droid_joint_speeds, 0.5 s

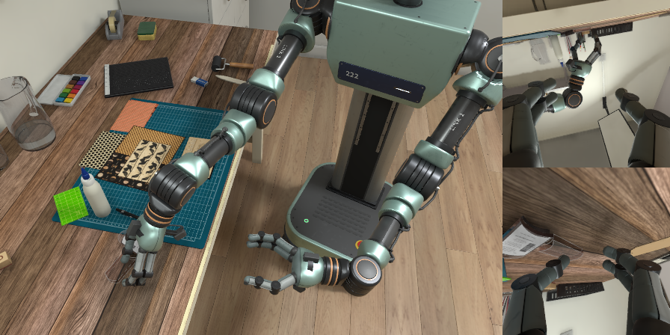R joints 65 1 34 -15 -64 -52, 823 -308 42, 56 -25 -79, 56 82 13, 49, tips 0 -33 145, 12 32 147, -12 32 147. L joints 36 -10 55 90 -60 165, 692 -68 91, 41 -90 14, 88 43 20, 87, tips 0 53 145, 12 -52 146, -12 -51 146. Torso joints 533. Camera 1040 124 833, -58 -33 -75, -49 87 0

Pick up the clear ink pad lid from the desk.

[-0.01, 0.26, 0.01, 0.71, 0.00, -0.97, 0.61, 0.000, 0.000, 0.000, 0.000, 0.000, 0.000, 0.000, 0.000, 0.000, 0.00, 0.00, 0.00, 0.00, 0.00, 0.00, 0.31, 0.000, 0.000, 0.000, 0.000, 0.000, 0.000, 0.000, 0.000, 0.000, 0.000]
